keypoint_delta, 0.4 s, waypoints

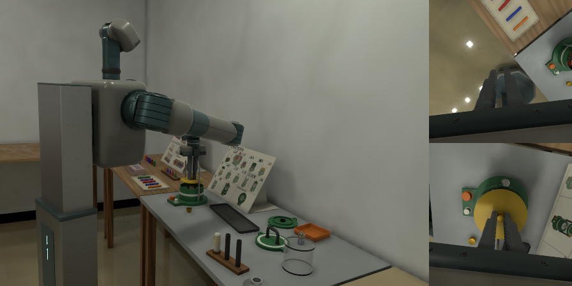R -96 462 1695, 0 100 0, 87 0 49, 15. L -433 271 1781, 0 100 0, 100 0 -6, 16. Base. Camera 1348, 1 16 99, 100 -4 0

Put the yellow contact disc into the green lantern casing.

R500516500513500507488500493 L499500500 B500500500
